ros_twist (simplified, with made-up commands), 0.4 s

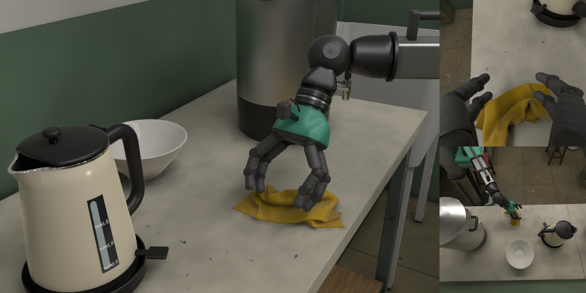R 505 -640 61, 59 -6 -81, -10 -99 0, 78, tips 19 -47 147, 18 47 147, -18 47 146, -18 -47 147. Camera 1111 -345 479, -74 -51 -44, -55 83 -3

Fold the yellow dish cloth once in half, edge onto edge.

twist: {linear: {x: 0.002, y: -0.011, z: -0.025}, angular: {x: -0.02, y: 0.20, z: 0.13}}
gripper: {position: 0.077}
thumb: {thumb_x: 0.000, thumb_y: 0.000, thumb_z: 0.000}
index: {index_x: 0.000, index_y: 0.000, index_z: 0.000}
middle: {middle_x: 0.000, middle_y: 0.000, middle_z: 0.000}
ring: {ring_x: 0.000, ring_y: 0.000, ring_z: 0.000}
